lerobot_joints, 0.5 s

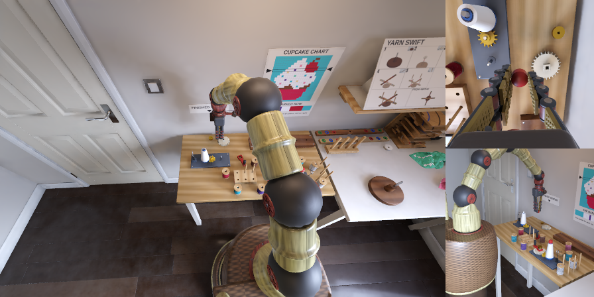R joints -10 34 24 73 0 48 -76, 706 122 174, 1 0 -100, 100 -7 1, 24. Torso joints 297. Base. Camera 52 185 977, 56 -7 -82, -12 -99 0
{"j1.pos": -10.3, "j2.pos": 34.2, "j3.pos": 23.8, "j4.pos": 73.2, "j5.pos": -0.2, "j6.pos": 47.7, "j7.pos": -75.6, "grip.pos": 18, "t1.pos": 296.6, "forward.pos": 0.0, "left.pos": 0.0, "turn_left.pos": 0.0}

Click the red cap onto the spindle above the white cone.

{"j1.pos": -18.7, "j2.pos": 28.7, "j3.pos": 25.7, "j4.pos": 79.0, "j5.pos": 0.1, "j6.pos": 45.9, "j7.pos": -67.4, "grip.pos": 11, "t1.pos": 296.6, "forward.pos": 0.0, "left.pos": 0.0, "turn_left.pos": 0.0}
